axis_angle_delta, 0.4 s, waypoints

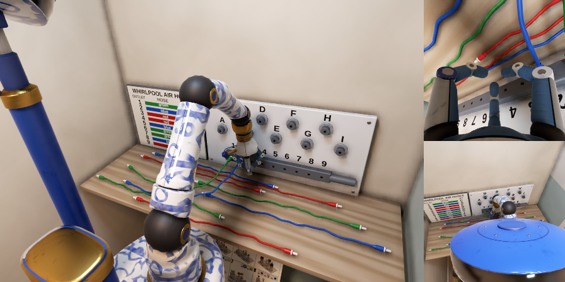R 570 2 975, 9 -11 -99, 92 40 4, 26, tips 0 -21 132, 18 11 133, -19 11 133. Base. Camera -285 -366 1655, 73 46 -50, 49 -87 -7

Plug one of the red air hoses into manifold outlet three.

position: -0.4 -1.6 -1.3; rotation: -0.01 -0.16 -0.99 18.4; gripper: 2.6; thumb: 0.0 -0.1 0.0; index: 0.0 0.0 0.0; middle: 0.1 0.0 0.0
base: 0.0 0.0 0.0
